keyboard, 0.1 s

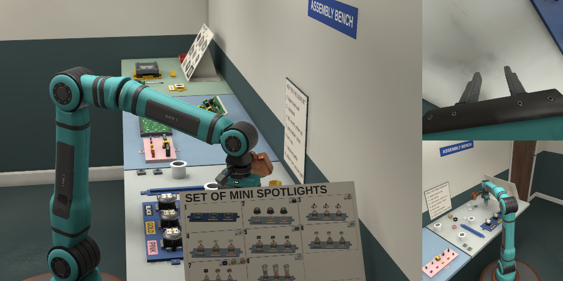R 71 784 1632, -1 100 0, -92 0 40, 46. Base. Camera 858, 0 33 95, 100 1 0

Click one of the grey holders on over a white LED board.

> d22 f5 w8 q6
